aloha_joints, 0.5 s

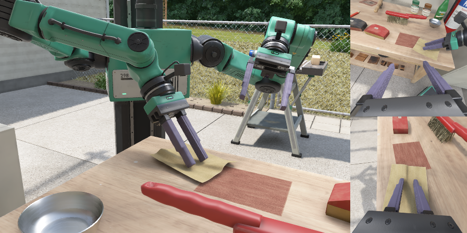R joints -62 145 65 107 -106 44 54, 503 12 895, 60 34 -72, 49 -87 0, 26. L joints -6 65 32 125 -86 74 1, 423 199 984, 60 -49 -63, -49 -85 20, 80. Torso joints 638. Camera 1002 -173 1143, -92 26 -30, 27 96 2
[-0.112, 1.133, 0.552, 2.181, -1.509, 1.292, 0.026, 1.00, -1.086, 2.531, 1.138, 1.875, -1.844, 0.772, 0.951, 0.32, 0.638]

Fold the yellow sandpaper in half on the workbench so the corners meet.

[-0.113, 1.131, 0.556, 2.184, -1.509, 1.295, 0.027, 1.00, -1.041, 2.508, 1.150, 1.892, -1.764, 0.811, 0.897, 0.72, 0.638]
